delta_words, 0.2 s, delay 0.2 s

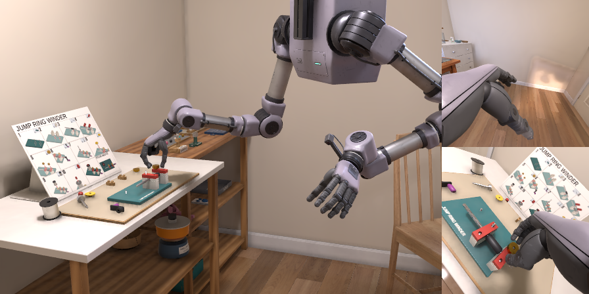R -247 524 1891, 1 100 1, -100 1 5, 32, tips 15 24 125, 23 71 126, 5 70 125, -11 41 65, -27 38 59. L 230 454 1265, -71 69 -17, -7 17 98, 96, tips 15 12 123, 26 -105 124, 5 -106 125, -16 -106 122, -40 -102 103. Base. Camera 619, 0 24 97, 100 2 0

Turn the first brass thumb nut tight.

R right 1 away 1 tipnear 1 ccw 54 close 1t500500500i500499500m500500500r500499501l500500500 L right 0 tipaway 0 B500500500
